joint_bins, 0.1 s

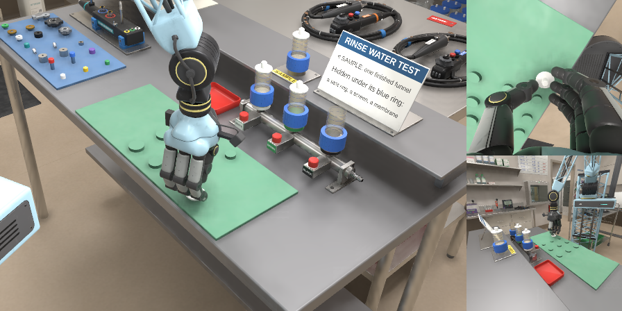R joints -6 42 -31 127 55 26 112, 532 -182 900, 0 0 -100, -100 5 0, 21, tips 0 -23 176, 30 21 178, 0 21 178, -30 21 178. Torso joints 596. Camera -231 -595 1626, 73 32 -60, 42 -91 4

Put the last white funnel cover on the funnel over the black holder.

129 128 129 128 129 127 127 36 128 129 128 128 126 128 128 126 128 128 126 128 128
